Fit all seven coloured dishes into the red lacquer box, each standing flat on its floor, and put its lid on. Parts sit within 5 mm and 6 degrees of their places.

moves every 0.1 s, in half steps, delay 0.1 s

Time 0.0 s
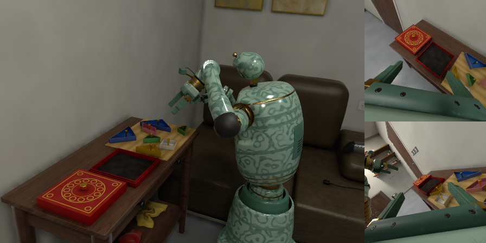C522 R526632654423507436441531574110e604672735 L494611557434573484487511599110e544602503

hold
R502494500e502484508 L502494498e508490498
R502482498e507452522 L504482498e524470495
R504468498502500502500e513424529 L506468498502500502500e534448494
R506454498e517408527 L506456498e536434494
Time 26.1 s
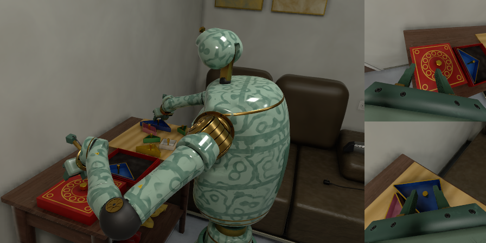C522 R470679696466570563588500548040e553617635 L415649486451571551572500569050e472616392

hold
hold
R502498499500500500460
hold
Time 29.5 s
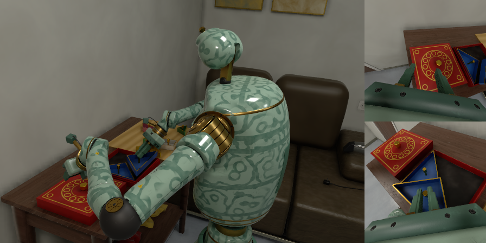C522 R458671563438571465451500587013e546627630 L415649486451571551572500569050e472616392

hold
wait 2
R497500500500502500500
R496502501500504500500
R497508500
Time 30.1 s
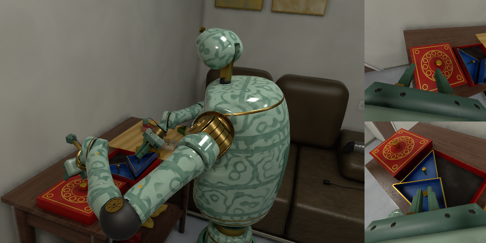C522 R457671563438571466452500588013e546628630 L415649486451571551572500569050e472616392

R500514497
R502522496
R502526496
R502524496
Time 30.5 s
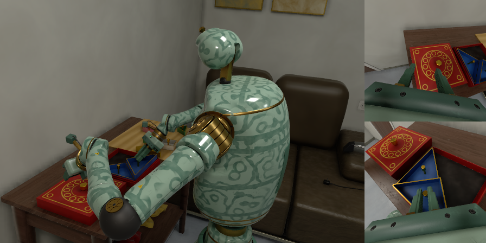C522 R457676562438571466453500588013e546630628 L415649486451571551572500569050e472616392

R502520496
R502512496
R502506499
hold
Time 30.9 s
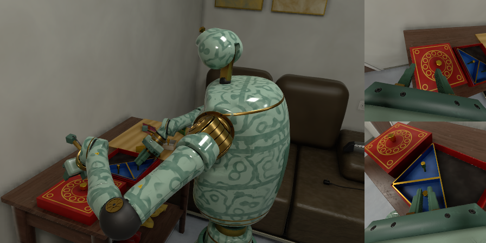C522 R457679562438571466453500588013e546632627 L415649486451571551572500569050e472616392

hold
R502502499502500499527
hold
hold
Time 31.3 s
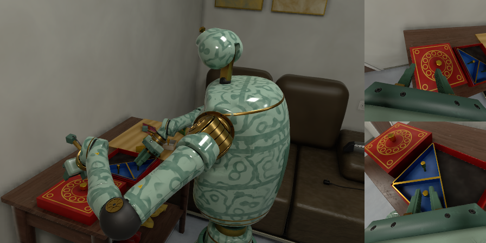C522 R457680561438571466453500588036e546632627 L415649486451571551572500569050e472616392

R500498500
R500494500
R501472502
R505450509500504500500
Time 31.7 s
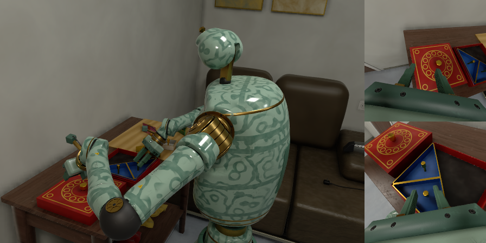C522 R457677561438571467453500588040e546631628 L415649486451571551572500569050e472616392

R520444543500516500500
R536452582502528499500
R550472609502538499500
R556490622502544499500
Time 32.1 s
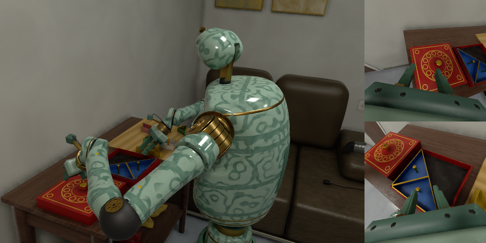C522 R463668574434571477466500594040e552624633 L415649486451571551573500569050e472616392

R559498627500546497500
R561498629500544497500
R561498629502544496500
R561500629502546496500
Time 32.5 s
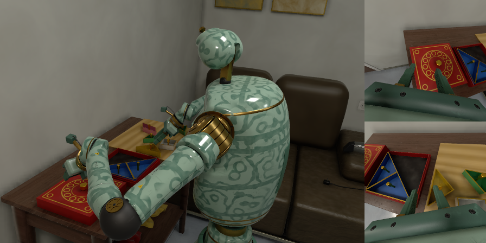C522 R476668601431573499499500600040e569604638 L415649486451571551573500569050e472616392

R562500627502546499500
R564500626500546497500
R564500626500546497500
R564500626500546497500
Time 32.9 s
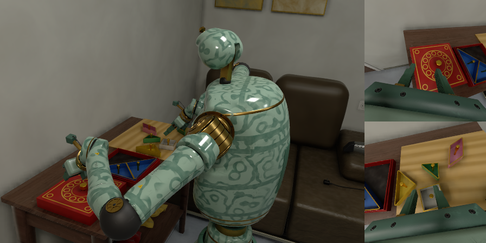C522 R489668629437574522533500594040e577584638 L415649486451571551572500569050e472616392

R565502628500546497500e521462488
R565504628500546497500
R563506622499544498500
R560506611499542498500
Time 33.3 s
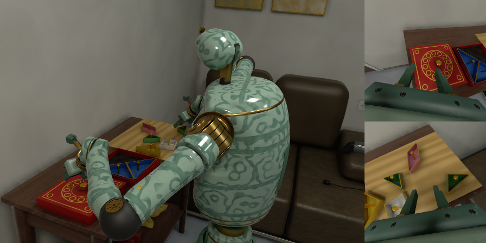C522 R502669657449575541563500578040e580575635 L415649486451571551573500569050e472616392

R546508582499532498500
R530508550500520497500
R517506527500510497500
R507504515500506500500
